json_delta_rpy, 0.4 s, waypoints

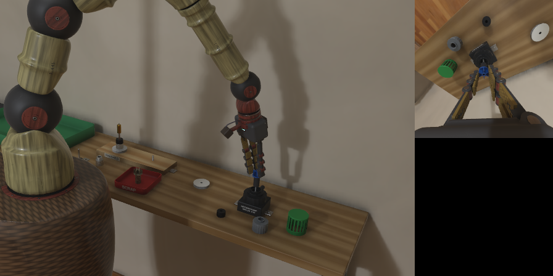R 606 -210 144, 25 -5 -97, 19 98 0, 24. Camera -360 -995 792, 63 66 -41, 74 -67 5

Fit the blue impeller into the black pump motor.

{"arm": {"position": {"x": -0.4, "y": 0.5, "z": -28.8}, "rotation": {"roll": 0.2, "pitch": 0.1, "yaw": 0.0}, "grip": 0.07}}
